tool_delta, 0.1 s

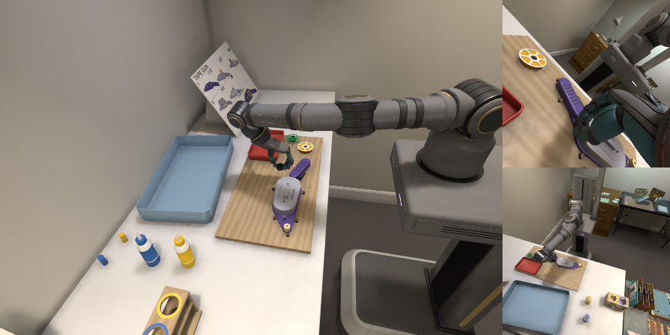R 40 585 684, 0 100 2, 97 0 -24, 18, tips 13 25 104, 18 55 105, 3 56 105. Base. Camera 662, -6 65 76, 100 9 0

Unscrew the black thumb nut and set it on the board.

R512494501499498567485t500510498i500494498m500495498 B500500500
